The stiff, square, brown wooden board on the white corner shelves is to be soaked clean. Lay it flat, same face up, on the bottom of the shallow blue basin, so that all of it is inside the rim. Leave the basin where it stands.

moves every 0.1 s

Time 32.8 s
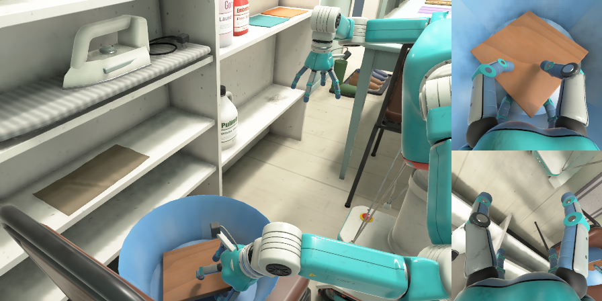C533 R570607498500600500445500416126t500427623i572500623m500572623r428500623e612576553 L498655362451581532492459591063t500540623i537500623m500463622r458500620e595618338

L505512497493500489500t500511500i511500500m500484500r481500497
L505510497493499490500t500505500i506500500m500487500r488500499
L505507496494500491500t500504500i505500500m500493500r498500503
L506504496495500492500t500501500i503500500m500500501r507500505
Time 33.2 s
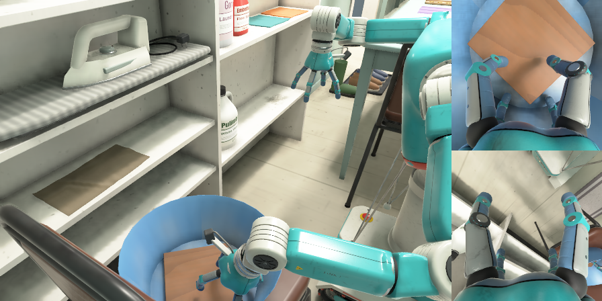C533 R570607498499600500445500416126t500427623i572500623m500572623r428500623e612576553 L500660360465591523486470594088t500549623i547500623m500448622r441500619e590615337

L507501496495500493500r510500504
L508499495496500494500m500503500
L505498496498500496500t500499500m500502500
Lr502500501
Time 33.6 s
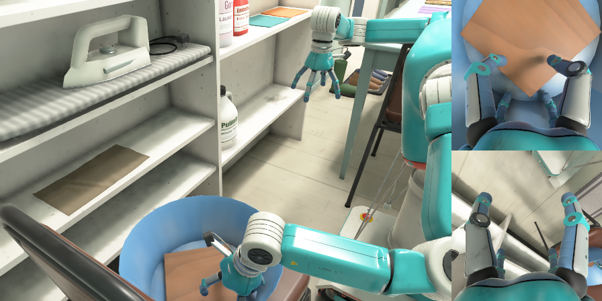C533 R570607498500600500445500416126t500427623i572500623m500572623r428500623e612576553 L503661358473594518484477596085t500549623i548500623m500451623r450500623e588613336

hold
hold
L499485501r501500500
L497470503t500505500i505500500m500495500r496500500
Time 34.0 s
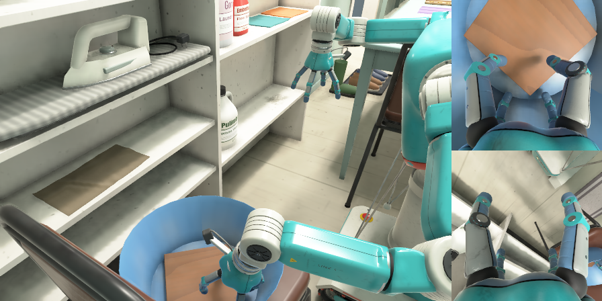C533 R570607498500600500445500416126t500427623i572500623m500572623r428500623e612576553 L502657358473594518484477596084t500549623i548500623m500451623r451500623e588612335

L494460506502500503500t500513500i513500500m500487500r488500500
L491456508504500507500r488500500
L487455510506500509500t500508500
L485456512507500509500
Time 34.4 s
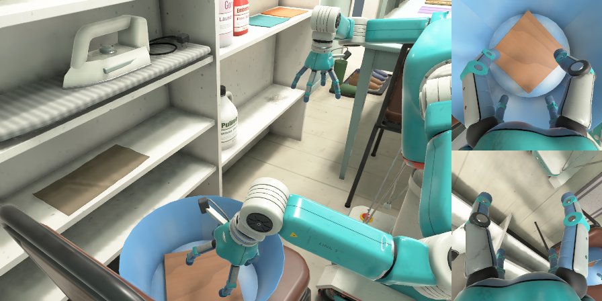C533 R570607498500600500445500416126t500427623i572500623m500572623r428500623e612576553 L497639362464590524486469594109t500561623i560500623m500439623r439500623e585608334

L483458512507500509500i502500500
L484459512506500509500i501500500m500499500
L486464511505500508500
L489471508504500507500
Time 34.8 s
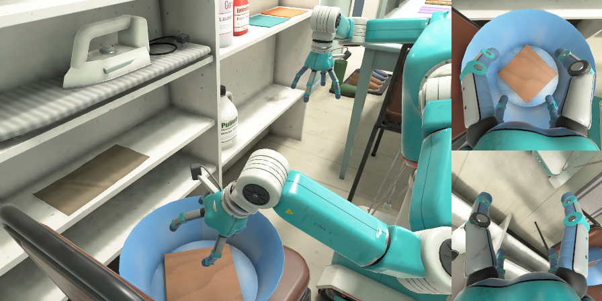C533 R570607498500600500445500416126t500427623i572500623m500572623r428500623e612576553 L490623367453583531490460591110t500562623i562500623m500438623r439500623e580606335

L493482504
hold
hold
hold
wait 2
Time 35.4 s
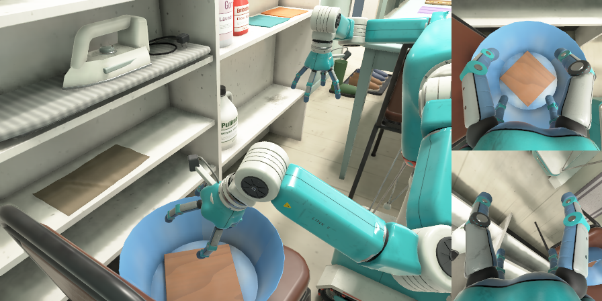C533 R570607498500600500445500416126t500427623i572500623m500572623r428500623e612576553 L489620368451581532491459591110t500562623i562500623m500438623r439500623e579606335

hold
L501500500
hold
hold
hold
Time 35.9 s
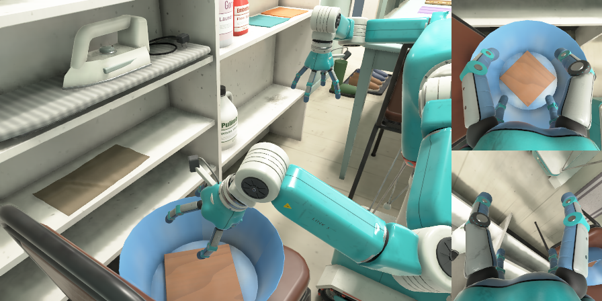C533 R570607498500600500445500416126t500427623i572500623m500572623r428500623e612576553 L489620368451581532491459591110t500562623i562500623m500438623r439500623e579606335

hold
hold
hold
hold
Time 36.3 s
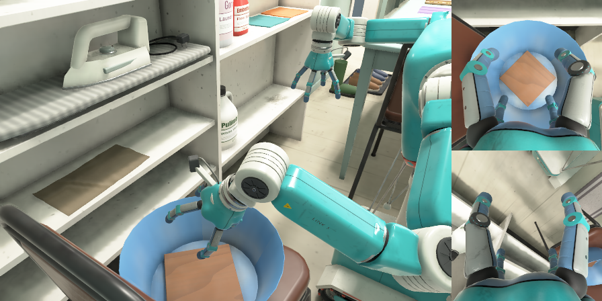C533 R570607498500600500445500416126t500427623i572500623m500572623r428500623e612576553 L489620368451581532491459591110t500562623i562500623m500438623r439500623e579606335

hold
hold
hold
hold
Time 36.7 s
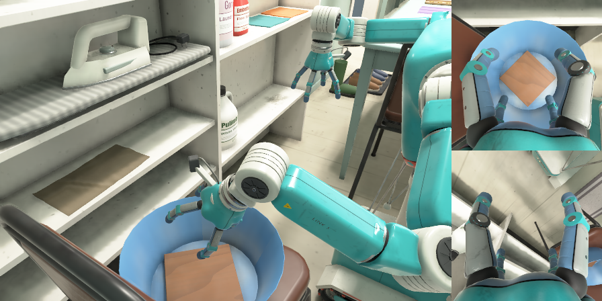C533 R570607498500600500445500416126t500427623i572500623m500572623r428500623e612576553 L489620368451581532491459591110t500562623i562500623m500438623r439500623e579606335

done
